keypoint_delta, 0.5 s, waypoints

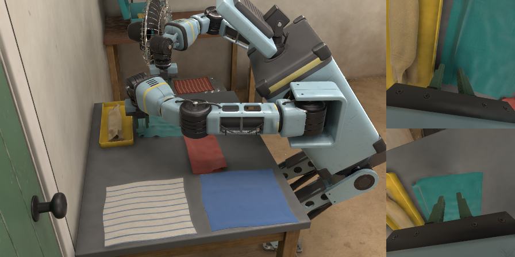R -132 700 1418, 1 100 0, 99 -1 12, 27. L -216 758 1251, -5 97 25, 99 2 11, 29. Base. Camera 1554, -1 53 85, 100 2 0

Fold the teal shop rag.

R492518515500500502500499496 L528468499506505470505505474 B500500500
